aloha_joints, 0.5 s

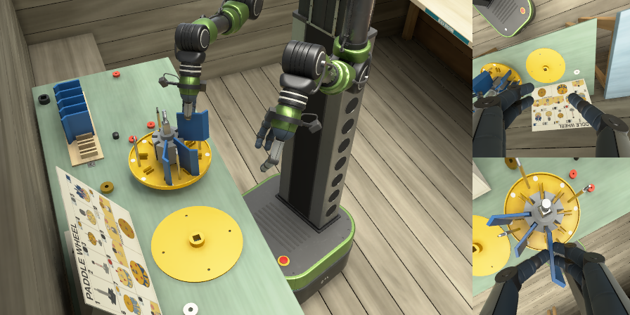R joints -25 -13 120 9 -74 153, 394 -79 239, 0 -16 -99, -65 -75 12, 1, tips 0 -9 144, 12 9 146, -12 9 146. L joints 16 -7 139 -8 -88 -142, 445 300 391, 26 -23 -94, 64 77 0, 52, tips 0 35 145, 12 -34 146, -12 -34 147. Torso joints 816. Base. Camera 1028 899 1230, -45 -54 -71, -76 64 -1
[0.283, -0.129, 2.430, -0.134, -1.543, -2.473, 0.41, 0.000, 0.035, 0.145, 0.012, -0.034, 0.146, -0.012, -0.034, 0.147, -0.434, -0.222, 2.091, 0.156, -1.299, 2.679, 0.01, 0.000, -0.009, 0.144, 0.012, 0.009, 0.146, -0.012, 0.009, 0.146, 0.816, 0.000, 0.000, 0.000]

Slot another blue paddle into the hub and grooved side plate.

[0.283, -0.129, 2.430, -0.134, -1.543, -2.473, 0.42, 0.000, 0.035, 0.146, 0.012, -0.035, 0.146, -0.012, -0.034, 0.147, -0.433, -0.239, 1.937, 0.167, -1.131, 2.649, 0.00, 0.000, 0.008, 0.136, 0.012, -0.008, 0.137, -0.012, -0.010, 0.136, 0.816, 0.000, 0.000, 0.000]
